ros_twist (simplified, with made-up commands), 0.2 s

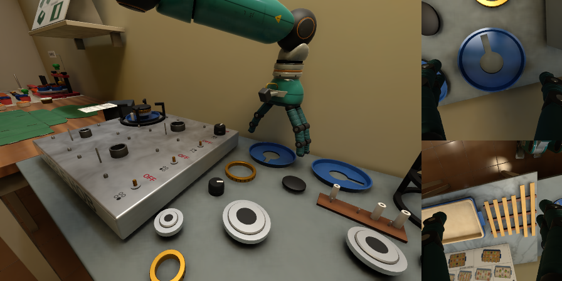R 237 -434 274, 0 0 -100, 0 100 0, 126, tips 0 -75 146, 12 74 147, -12 74 147. L 568 227 56, -1 0 -100, 17 99 0, 126, tips 0 78 144, 12 -77 145, -12 -77 145. Base. Head 45 26. Camera 173 65 239, 63 64 -44, 71 -71 0

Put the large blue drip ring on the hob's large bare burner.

right_twist: {linear: {x: 0.000, y: 0.000, z: 0.000}, angular: {x: 0.00, y: 0.00, z: 0.00}}
right_gripper: {position: 0.126}
right_thumb: {thumb_x: 0.000, thumb_y: 0.000, thumb_z: 0.000}
right_index: {index_x: 0.000, index_y: 0.000, index_z: 0.000}
right_middle: {middle_x: 0.000, middle_y: 0.000, middle_z: 0.000}
left_twist: {linear: {x: -0.001, y: 0.002, z: -0.063}, angular: {x: 0.00, y: 0.00, z: 0.00}}
left_gripper: {position: 0.126}
left_thumb: {thumb_x: 0.000, thumb_y: 0.000, thumb_z: 0.000}
left_index: {index_x: 0.000, index_y: 0.000, index_z: 0.000}
left_middle: {middle_x: 0.000, middle_y: 0.000, middle_z: 0.000}
cmd_vel: {linear: {x: 0.000, y: 0.000}, angular: {z: 0.00}}
head: {pan: 0.00, tilt: 0.00}
